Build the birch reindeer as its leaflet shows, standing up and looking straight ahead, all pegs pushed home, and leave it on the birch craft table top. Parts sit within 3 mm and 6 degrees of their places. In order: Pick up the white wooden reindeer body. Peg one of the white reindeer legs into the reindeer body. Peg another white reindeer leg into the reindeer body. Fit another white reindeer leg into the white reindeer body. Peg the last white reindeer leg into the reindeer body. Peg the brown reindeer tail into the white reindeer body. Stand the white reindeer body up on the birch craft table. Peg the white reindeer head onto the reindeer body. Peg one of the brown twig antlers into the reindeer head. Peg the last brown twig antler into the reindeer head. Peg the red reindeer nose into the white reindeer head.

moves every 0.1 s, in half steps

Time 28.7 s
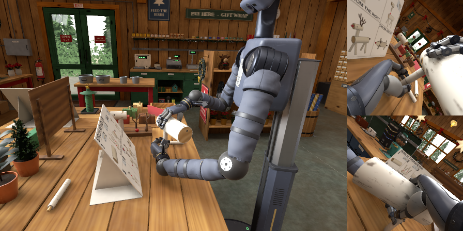C519 R497594478466590474426457448071t516500625i521590627m503582626r488584622l473593608e581586561 L492617488544501590590499456017t515469624i524437626m506436625r490457556l478458551e550588390

hold
hold
R498530501495500496500t500541497i500484501m501486497r500496500l500496502
R498534501
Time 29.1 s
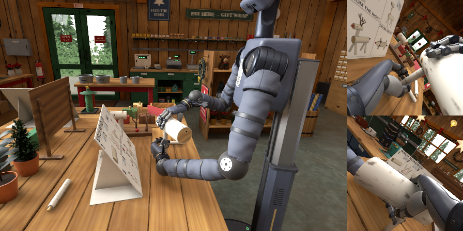C519 R497595478466590474426457448069t518504625i521592627m503584626r487586622l473597606e582586560 L493617488544501590590499456017t515469624i524437626m506437625r490457556l478458551e550588390

R498534504m501486497r500497500l499497501
R496532505l499499501
Rl499500500
hold
hold
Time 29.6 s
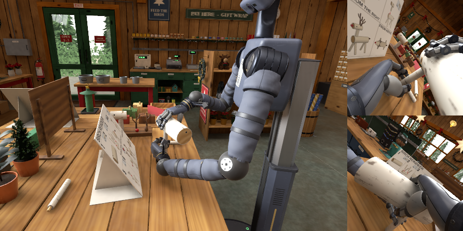C519 R497595478466590473426457448069t518505625i521594626m503584626r487586622l473600605e582587560 L493617488545501590590499455016t515468624i524437626m506437625r490457556l478458551e550588390

R497534506
R497538506
hold
R495538508 Lt500493498i499506498
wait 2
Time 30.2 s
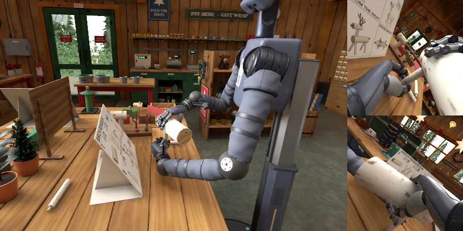C519 R497595478465590473427456448069t519506625i521594626m503584626r487586622l473601604e582587560 L493617488544501590590499456016t515468624i524438625m506436625r490457556l478458551e550588390

R498518504499500494500
R498500501498500497500
R498488501497500499500
R502478499
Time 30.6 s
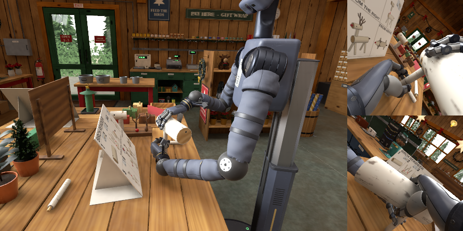C519 R497595478466590474426457448069t518505625i521594626m503584626r487586622l473599605e582587560 L492617488545501589589499455016t515469624i524439625m506438625r490457556l478458551e550588390

R503478498
hold
hold
R501494502
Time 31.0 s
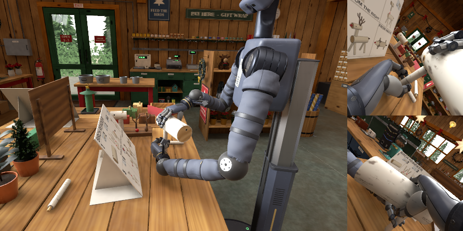C519 R497593477465590473426456448069t518505625i521594626m503584626r487586622l472599605e581587560 L493617488545501589589499455014t516469624i523440625m506439624r490457556l478458551e550588390

R501488502 Lt499494499i500502500m500501500
R496452500499500498500 Lt500498500i500501500
R494414497496502498500 Lt500501500i500499500m500499500
R495398496 Lt500503500i500498500m500498500
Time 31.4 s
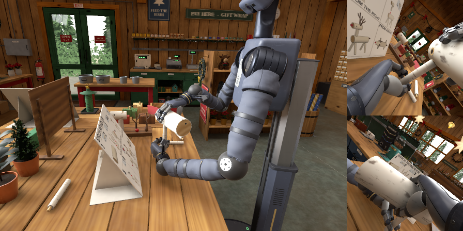C519 R496583477466589471426455449069t519505625i521594626m503584626r487586622l472599605e576586559 L492617488545501590590499455013t516468624i524440625m506439625r490457556l478458551e550588390

R500400496499500498500 Lt500501500i500501500m500500499
R508400498 Lt500504500i500496500m500496500r500501502l500501501
R515400498l501498501 Lt500504500i500495500m500495501r500502504l501503503
R523402500502500499500 Lt499510500i500489500m500490501r500501503l500501504
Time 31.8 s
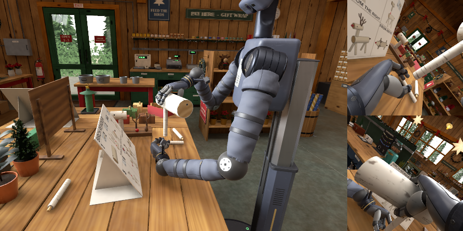C519 R497562476466589471426455450069t519505625i521594626m503584626r487586622l473599605e562582556 L492617488545501590590499455021t516472624i524436625m506435625r490458558l478459552e550588390

R529410502504500500500 L500500496m500492501r500501506l500501503
R520444502l501499500 L490500478i500494500l500499504
L479498457r500501505l501501504
L476494447499502503500r500500502l501501504e484484472
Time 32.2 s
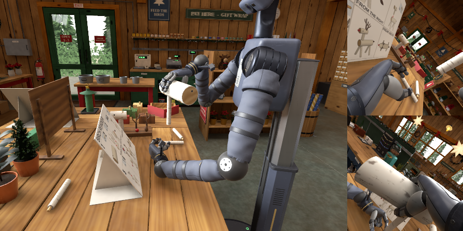C519 R501550477466590473426456449069t519505625i521593626m503584626r487586622l473599605e552577554 L490617483545501590590499455037t515479624i524427625m506427625r490460564l478460557e549587388

R500498500l500498501 L477490441497506506500r500500502
L483472431491514519500
L490452420486522531500
L496438410481530539500
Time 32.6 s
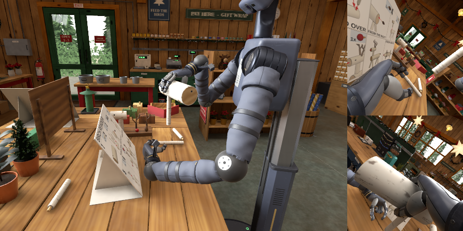C519 R501550477466590473426456449069t519505625i521593626m503584626r487586622l473599605e552577554 L486612468552514584584508447038t515480624i524427625m506427625r490460566l479461559e545580377

L500430405478534545500e465426421
L501426404477536548500
L503426406475536547500
L504426407475536547500
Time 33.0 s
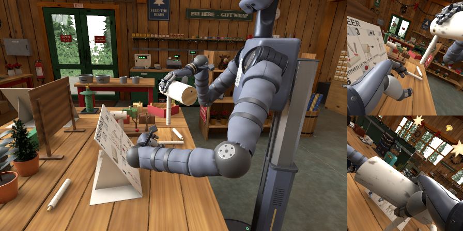C519 R501550477466590473426457449069t519505625i521593626m503584626r487586622l473599605e552577554 L487597446561548563562522424038t515480624i524427625m506427625r490460566l479461559e539564360

L505426406477538548500
L506426404477538548500
L507428405476536546500
L507428405476536546500
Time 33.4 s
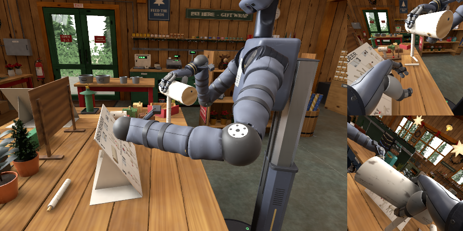C519 R501550477466590473426457449069t519505625i521593626m503584626r487586622l473599605e552577554 L488582424551578536530522407038t515480624i524427625m506427625r490460566l479461559e538547349

L508428407476536546500e513424460
L510430406476536546500e521420460
L510430406475538547500
L511430405475538547500
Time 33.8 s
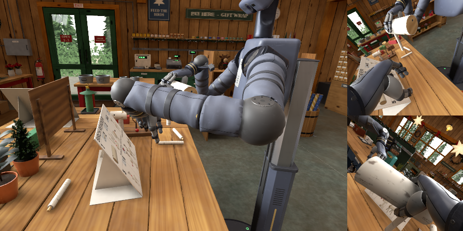C519 R501550477466590473426457449069t519505625i521593626m503584626r487586622l473599605e552577554 L489568402525597508497508400038t515480624i524427625m506427625r490460566l479461559e543530340

Rt497539496l500499500 L511432405477536548500
L511434405476536546500
L511438412479534543500
L508462447487520526500
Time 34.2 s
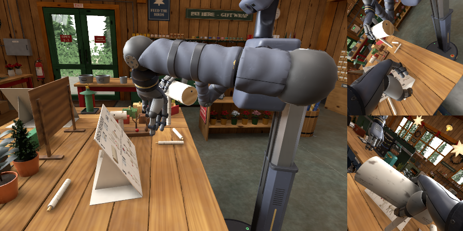C519 R501550477466590473426457449069t519505625i521593626m503584626r487586622l473599605e552577553 L490553380488599488472485405038t515480624i524427625m506427625r490460566l479461559e557506334

L504488484495506508500
hold
hold
L499500498500500500500
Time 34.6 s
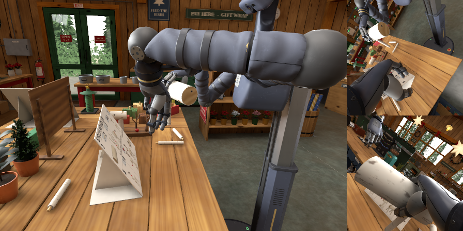C519 R500550477466590473426457449069t519505625i521593626m503584626r487586622l473599605e552577554 L490552378485598486470482406038t515480624i524427625m506427625r490460566l479461559e559503334

hold
R507494500
hold
R503494501 L501500502
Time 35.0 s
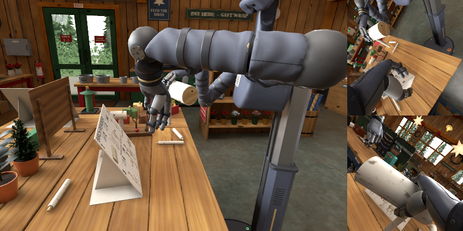C519 R501550477466590473426456449069t519505625i521593626m503584626r487586622l473599605e552577553 L490552378484598486470482406038t515480624i524427625m506427625r490460566l479461559e559503334

hold
hold
hold
B500500504
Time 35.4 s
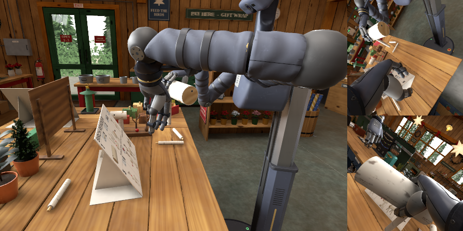C519 R501550477466590473426457449069t519505625i521593626m503584626r487586622l473599605e552577553 L490552378485598486470482406038t515480624i524427625m506427625r490460566l479461559e559503334

B500500517
B500500535
R502496496500498500500 L502500496 B500500551
R503496494 L505500492 B500500560
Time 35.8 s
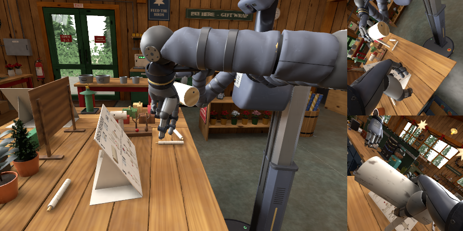C519 R500550470468590471430456443069t519505625i521593626m503584626r487586622l473599605e544577548 L496552371486598485476482405038t515480624i524427625m506427625r490460566l479461559e572503331

B500500563
B500500560
B500500552
B500500538
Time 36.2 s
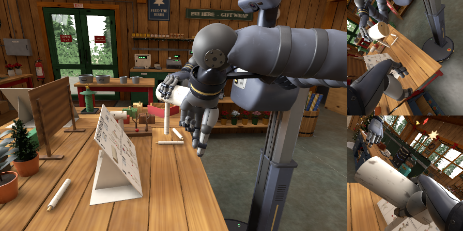C519 R502550448474590465444457430069t519505625i521593626m503584626r487586622l473599605e530577536 L519552350489598483497482402038t515480624i524427625m506427625r490460566l479461559e597502328

B500500521
L498500504 B504500506
R499496505t496539496i501481501m501486497l501499500 B515500499
B530500498
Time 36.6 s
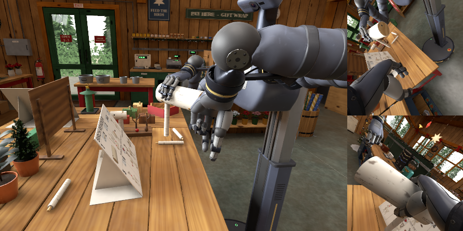C519 R502549445475590464447456428069t519505625i521593626m503584626r487586622l473599605e525577533 L521551347489598482500482402038t515480624i524427625m506427625r490460566l479461559e599503327

R489500502 B543500499
B552500499
L490504499 B555500498
B553500498
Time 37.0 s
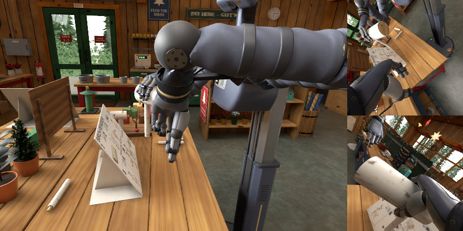C519 R478550442476590464446457428068t518505625i521592626m503584626r487586622l474599605e504577531 L498552345490598482500482402038t515480624i524427625m506427625r490460566l479461559e577503325

B546500499
B535500499
B520500500
B506500498
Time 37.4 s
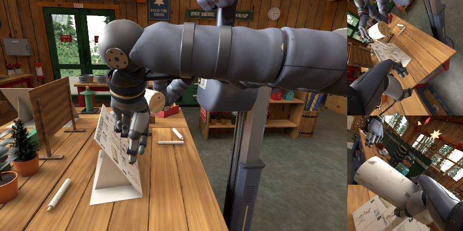C519 R462550441476590464446457428068t518505625i521592626m503584626r487586622l474599605e488577530 L481552344490598482499482402038t515480624i524427625m506427625r490460566l479461559e561503323

B500500491
B499500480
L502498503 B499500469
R494498506499502498500 L491500505 B500500459
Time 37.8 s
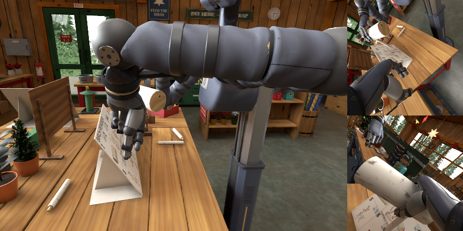C519 R463550446473590465442456431068t518505625i521592626m503584626r487586622l474599605e492577534 L477552348488598483494482402038t515480624i524427625m506427625r490460566l479461559e554503323

B500500450
B500500442
B500500435
R506494503i500483502l499500500 L505498501 B500500429
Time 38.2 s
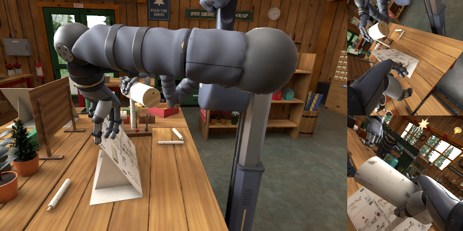C519 R461550464468590471430456443068t518505625i521592626m503584626r487586622l474599605e506577545 L457552365486598485477482404038t515480624i524427625m506427625r490460566l479461559e529503327

B500500425
L499500503 B500500423
Rt498539496i500479501r500496500 B500500423
B500500424
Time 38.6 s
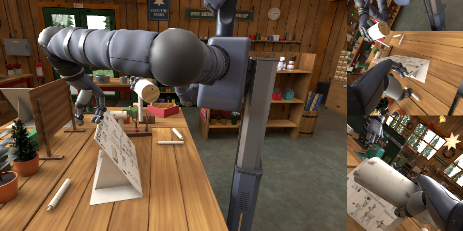C519 R464550488462590479419456461069t518505625i521594626m503584626r487586622l473600604e527577556 L437552393483598489455482412038t515480624i524427625m506427625r490460566l479461559e499504338

B500500426
Ri500482502 B500500430
B500500435
B500500442
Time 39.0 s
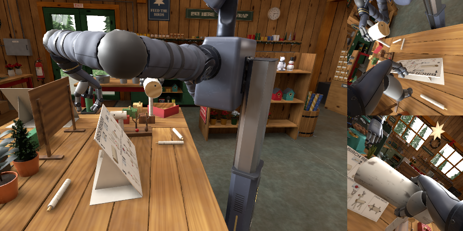C519 R472550509458590488413456479069t518505625i522595626m503584626r487586622l473600604e548577562 L426552421481598493438482424038t515480624i524427625m506427625r490460566l479461559e473504355

Rt499539496i500479501 B500500450
B500500460
R502496496 L502498496 B500500470
B500500480
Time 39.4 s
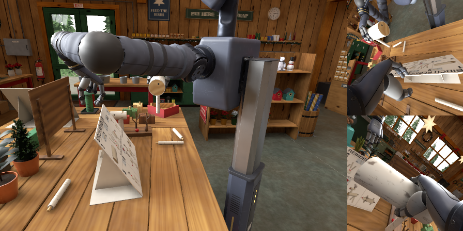C519 R479550520457590493411456491068t518505625i521593626m503584626r487586622l473600604e561577563 L422552439480598495428482433038t515480624i524427625m506427625r490460566l479461559e461504368

B500500491
R500496496 L500500496
hold
hold
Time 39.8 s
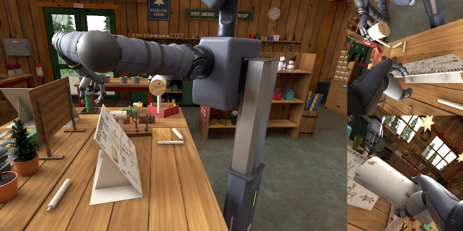C519 R480550521457590494410456492068t518506625i521593626m503584626r487586622l473600604e562577562 L421552441480598496427482434038t515480624i524427625m506427625r490460566l479461559e459503369

hold
Rt500539497i499482502
hold
hold
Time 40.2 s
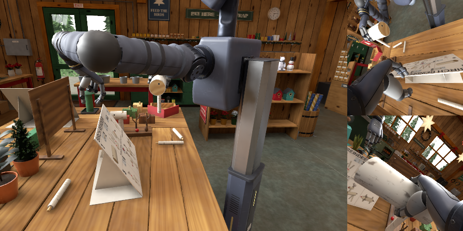C519 R480550521457590494410456492070t518505625i521595626m503585626r487586622l473600604e562577562 L421552441480598496427482434038t515480624i524427625m506427625r490460566l479461559e459503369

L502500499
Ri500478501l500501500
L499500498
L473516479506514494500
Rt501539496i499481502l500502499 L441538451512532488500
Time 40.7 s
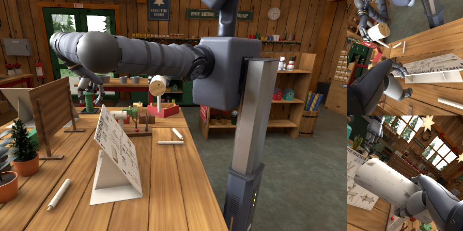C519 R480550521457590494410456492069t517505626i522593626m503585626r487586622l473601604e562577562 L419553439481598498424484437038t515480624i524427625m506427625r490460566l479461559e459504369

Rt502539496r500494499l500503498 L428554438513540487500
L431564438510540489500
Ri499478502r500495500l500499501 L449574444504534495500
Rr500498500l499498501 L470582453497528502500
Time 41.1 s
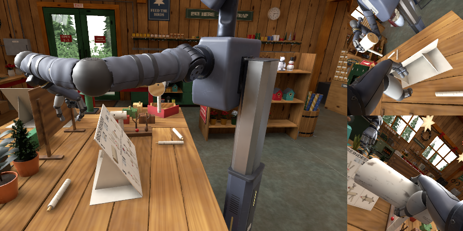C519 R479550521457590494410457492070t518506625i522596626m502585626r487586622l473603603e562577562 L405567427490599511409495460038t515480624i524427625m506427625r490460566l479461559e452519375

L485590455490526506500
Rr501495500l500501499 L494596457487524510500
L494600457487522510500
Rr501494500l499501500 L491602457487520510500
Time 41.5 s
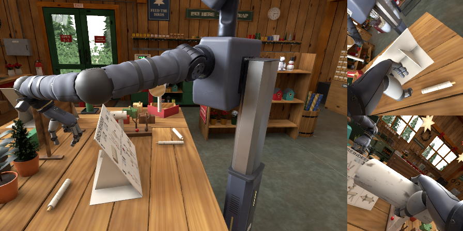C519 R480550521457590494410456492070t518506625i522596626m502585626r487586622l473603603e562577562 L402588417486599505403488478038t515480624i524427625m506427625r490460566l479461559e451525377

L493602460487518510500
L495596464490518511500
L493588472492514507500
Rt502538496i498477501r500496499l501498501 L489582481494510506500
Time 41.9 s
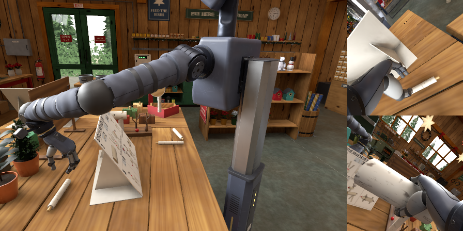C519 R480550521457590494410456492070t518506625i522596627m502585626r488586622l471604603e562577562 L400608409481598500402481490038t515480624i524427625m506427625r490460566l479461559e451534380

L486578492
L486572496
L493546500
Ri498480502l500501500 L498516501
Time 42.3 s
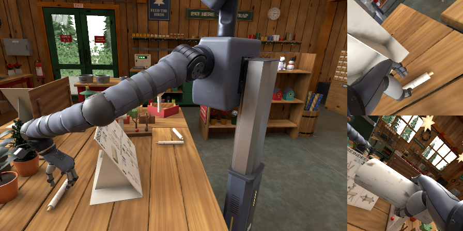C519 R480550521457590494410456492068t518506625i521594626m502585626r487586621l472602603e562577562 L397625407480598499402480494038t515480624i524427625m506427625r490460566l479461559e450543386

L500500500498500501500
hold
Rl501497501
Lt500497500i500501500m500503500
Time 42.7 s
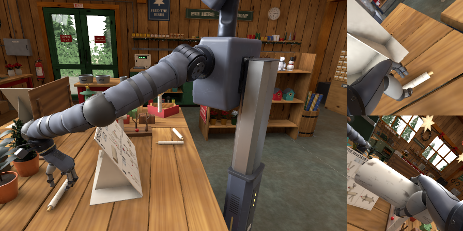C519 R480550521457590494410456492069t519506625i521596626m502585626r487586621l472602603e562577562 L397625407479598499402479494038t515480624i524427625m506427625r490460566l479461559e450544387

L498512497m500502499
Rt499538496i499477501r500498500l500498501 L495526496t500498500m500502500
L495530499t500498500m500501500
L495526499t501494499i500502500m500503500r500500498l500500498
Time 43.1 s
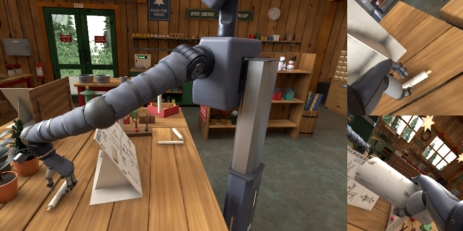C519 R480550521457590494410456492068t520506625i520594626m502584626r487586621l472600605e562577562 L396630407479598499402479494033t515477624i524428625m506429625r490460566l479461559e450547390

Rt497538496i500480501r501497500 L495522499t500499500i500499500m501500500r500501500l500499500
L497520499t500496499i500502500m500502499r500500499
L498514501t500502500m500499500r500500501l500500501
L500504500
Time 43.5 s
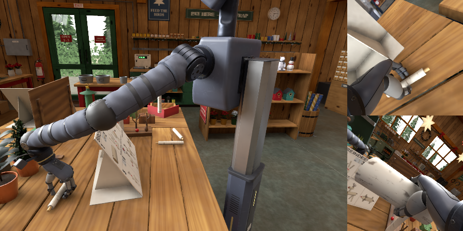C519 R480550521457590494410456492068t520506625i521593626m502584626r488586622l472600605e562577562 L395634407480598499402479494028t515473624i524429625m506431625r490460565l479460559e449549393

Lt500503501
Lt500500501i500501501m500502501
Rt496538496r500496500l501500500 Lt500496500i500503500m500504500
Lt500495500i500504500m500505500
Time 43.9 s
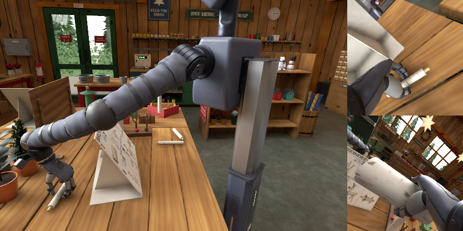C519 R480550521457590494410456492068t519506625i521593626m502585626r487586622l472601604e562577562 L395634407479598499402479494026t515474624i524432625m506433625r490460566l478461560e449549393

Lt500495500i500505500m500506500
Rl501501500 Lt500496500i500504500m500505500
Lt500496500i500504500m500505500
Lt500501500i500505500m500500499
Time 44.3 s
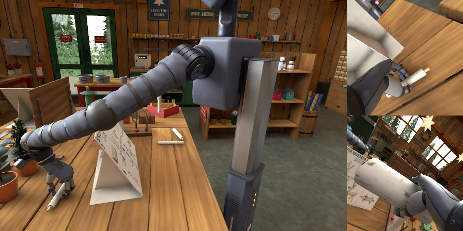C519 R480550521457590494410456492068t518506625i521593626m502585626r487586622l473603603e562577562 L395634407479598499402479494018t515471625i524437625m506437626r490460566l478461560e449549393

Li500505500
Lt500494499i500501500m500503499
Lt501488497i499501499m500505499r500500497l501500498
Lt501487497m500505499
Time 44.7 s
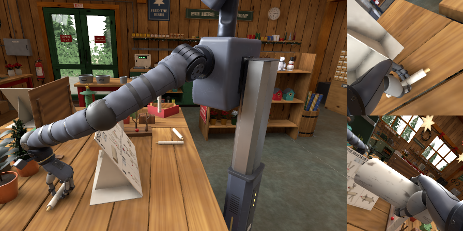C519 R480550521457590494410456492068t518506625i521593626m502585626r487586622l473603603e562577562 L395634407479598499402479494017t515470625i524437626m506438625r490460564l479461558e449549393

Rt500538497r500495500l499500500 Lt501489497i499504498m500506498r500500497l501499497
Lr500500497
Ll501500498
Lr500500497l500500498
R503498501
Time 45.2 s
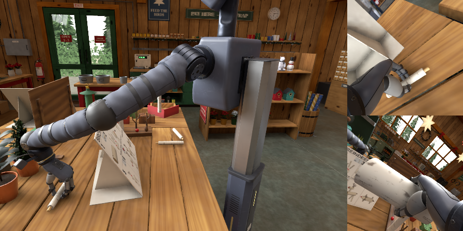C519 R480550521457590494410456492069t518505626i521593626m502585626r487586622l472603603e562577562 L395634407479598499402479494017t515469624i523438625m507438625r490460561l479460555e449549393

R507514524501492495500 L504480500i500504499r500499497l500500498
R512536556502482487500 L512454500
R516548574502478487500 L514434501r500499498l500499498
R518550578501478490500 L514428504500498500500e504450460
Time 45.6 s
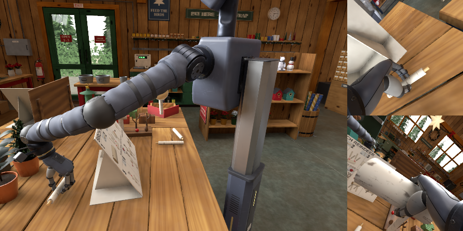C519 R481558531464593491409463481069t518505626i521593626m502585626r487586622l472603603e573575569 L397626407479598498402479494017t516469624i524438625m507438625r490459558l479460553e450544387

R519550575499480494500 L510420506502496499500
R518550573496482498500 L507410508502494499500t500491498r500499499l500499498
R515550573495486503500 L505400509503492501500
R517550571494488506500 L504392511504490500500
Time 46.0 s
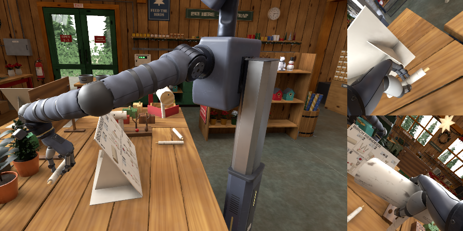C519 R485570547467593485412464469069t518505626i521593626m502585626r487586622l472603603e590572574 L398606409478598498403478490017t516470625i524438625m507438625r490458557l478458551e451531379

R519552572494490510500 L505388516503488498500r499499499
R519550572494492513500e548504488 L505386516502488499500
R515532549494496510500 L507390517504488500500
R506508518 L513398518504486500500
